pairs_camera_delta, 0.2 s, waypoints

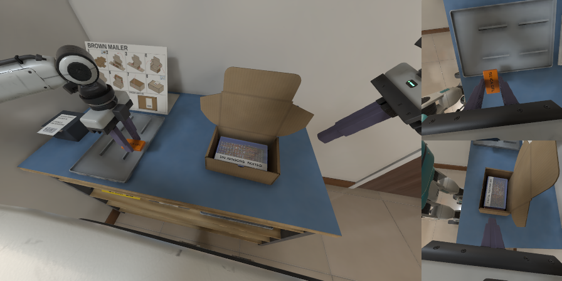R 288 -10 353, -41 48 78, 28 -75 60, 0. L -272 9 489, 0 63 78, 17 -77 62, 39. Base. Head 12 50. Camera 477, 0 -64 -77

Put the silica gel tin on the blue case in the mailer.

R: position x=+0 y=+0 z=+0 rotation rx=+0.3 ry=+0.0 rz=-0.4 | L: position x=+90 y=-21 z=-9 rotation rx=-0.7 ry=-1.5 rz=-2.0 grip=-6 | base forward=+0 left=+0 turn_left=+0.0
